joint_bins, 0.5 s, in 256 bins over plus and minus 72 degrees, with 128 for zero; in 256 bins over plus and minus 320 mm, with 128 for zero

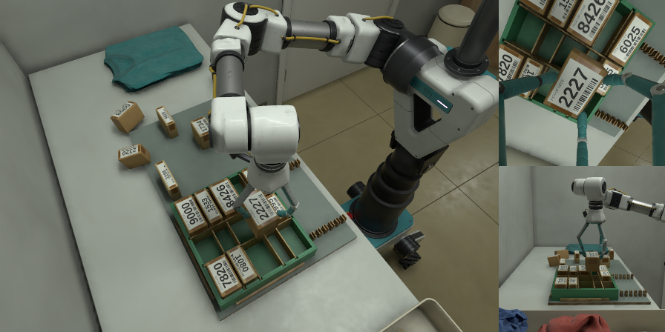R joints 113 22 -90 85 -79 102 63, 542 -12 180, -2 -9 -100, -100 -2 2, 70, tips 0 -45 200, 33 21 199, -34 20 200. Torso joints 244. Base. Camera 751 301 875, -28 -50 -82, -87 50 -1

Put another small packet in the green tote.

124 117 125 116 124 124 127 80 128 128 128 128 128 128 128 128 128 128 128 128 128
